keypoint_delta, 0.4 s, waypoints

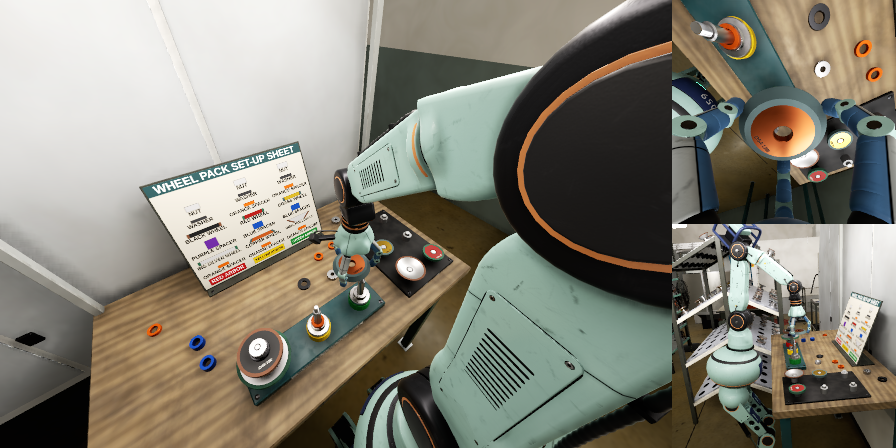R 41 487 353, 0 100 2, 40 -2 92, 95, tips 0 -57 147, 47 27 147, -47 27 147. Base. Head -36 44. Camera 1536, 0 69 72, 100 0 0

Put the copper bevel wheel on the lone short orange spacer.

R419507412503498511491501484t500507500i490495500m511495499 B500500500
